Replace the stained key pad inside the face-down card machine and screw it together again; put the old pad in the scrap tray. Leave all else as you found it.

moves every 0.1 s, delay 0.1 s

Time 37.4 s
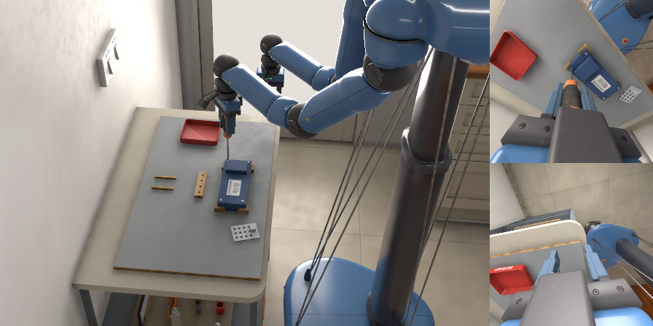C542 R522843715500600500599500490050e576783657 L486821650500600500550500413033e539763590

L500502500500451500500
L501502499500444500500
L501502499501443501500
L501502499500442500500
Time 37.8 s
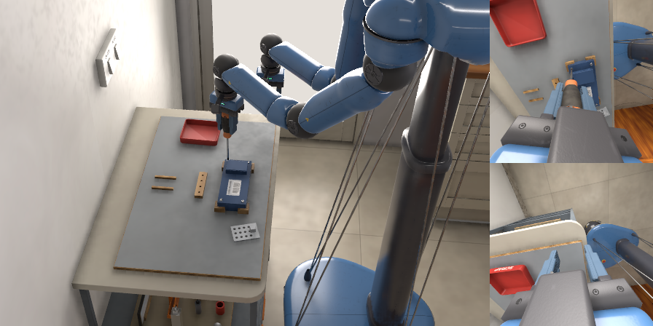C542 R522843715500600500599500490050e576783657 L486821649500600500595500470033e539764590

L500502500500442500500
L500502500500442500500
L500502500500443500500
L500502500500442500500
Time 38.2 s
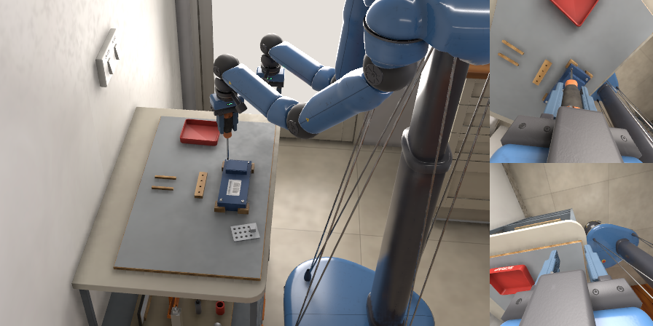C542 R522843715500600500599500490050e576783657 L486821650500600500578500562033e539764590

L501502499501442500500
L501502499501443501500
L501502500500442500500
L500502500500442500500
